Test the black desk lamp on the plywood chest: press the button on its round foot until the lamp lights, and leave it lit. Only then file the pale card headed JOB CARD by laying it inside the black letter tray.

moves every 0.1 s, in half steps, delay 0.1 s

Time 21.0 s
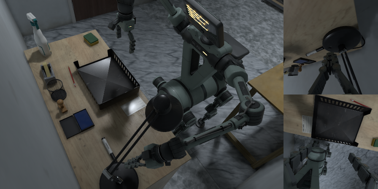C554 R496670448500600500446500584116e523626527 L503715313431572496512506401000e622665352

L453500505499502508500
L479498503
hold
hold
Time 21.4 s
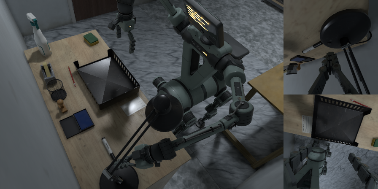C554 R496670448500600500446500584116e523626527 L497715313428570496511506401000e617667353

hold
hold
L491518503e487492506
L486536502e474490510
L486534500e478494509
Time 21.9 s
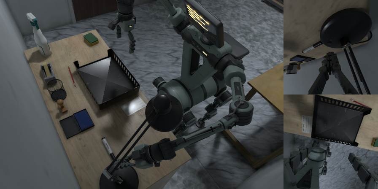C554 R496670448500600500447500584116e523626527 L496717313428569496511506401000e616666353

L494526499e485498504
L498522502e491498505
L500520500e493498503
L500518500e494500501
